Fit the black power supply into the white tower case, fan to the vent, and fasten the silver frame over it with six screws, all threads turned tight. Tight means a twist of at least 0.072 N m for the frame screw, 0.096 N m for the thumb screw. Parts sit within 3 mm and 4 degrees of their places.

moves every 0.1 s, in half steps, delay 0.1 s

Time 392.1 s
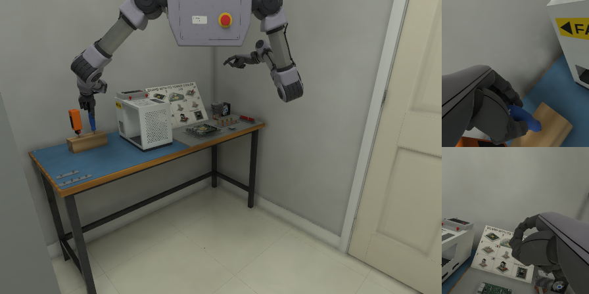C522 R516542637439579508448453571000t533578595i526610621m505540564r489538558l473536555e575550545 L323601617497600498549499413024t515475624i522438626m505434625r488457556l472460551e370528526

Lt500506499i501488499m500491499r500502504l500501504
Lt500508500i501487499m500489499r500503506
Lt500508500i501488500m500489500r500503507l500501504
Lt500507501i501491501m500492501r500501506l500501504
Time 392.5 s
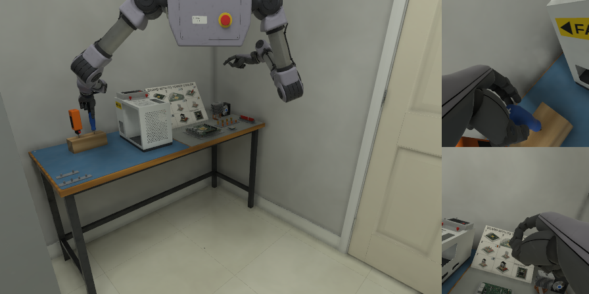C522 R516542637439579508448453571000t533578595i526610621m505540564r489538558l473536555e575550545 L323601617497600498549499413047t515484624i523423625m505421625r489460563l473461555e370528526

Lm500497500l500501504
Lt500502500i500498500m500499500l500501504
Lr500500501
L500494500
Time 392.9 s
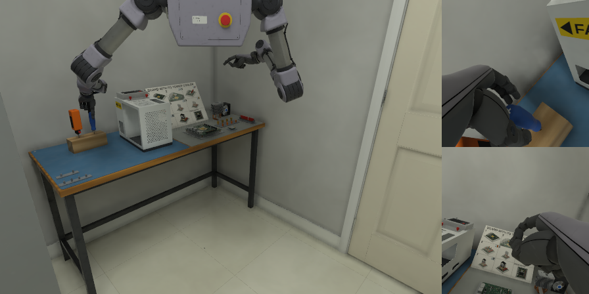C522 R516542637439579508448453571000t533578595i526610621m505540564r489538558l473536555e575550545 L323601617497600498549499413052t515487624i523420626m505419625r489460566l473462559e370528526

L500484500
L498476501
L498470501
L500470500
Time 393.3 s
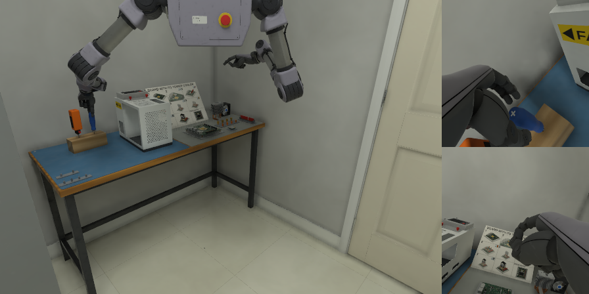C522 R516542637439579508448453571000t533578595i526610621m505540564r489538558l473536555e575550545 L322597617497600498549500413052t515487624i524420626m505419625r489460566l473462560e367524525

L500470500
L499464498
L499452498
L500448500
